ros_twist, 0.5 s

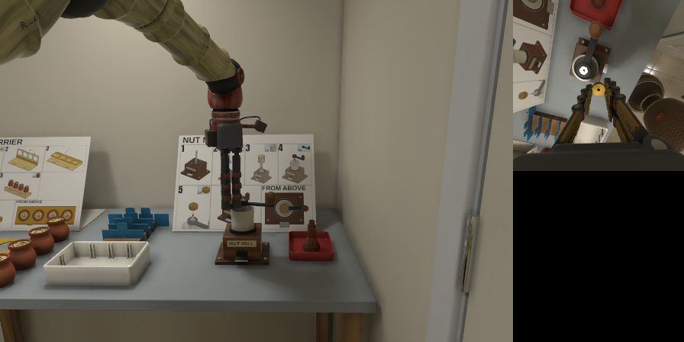R 720 -29 166, 0 0 -100, -79 -61 0, 25. Camera -50 -372 444, 91 32 -25, 33 -94 -2

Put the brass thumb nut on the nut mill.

twist: {linear: {x: 0.083, y: -0.026, z: 0.042}, angular: {x: 0.00, y: 0.00, z: 0.93}}
gripper: {position: 0.015}
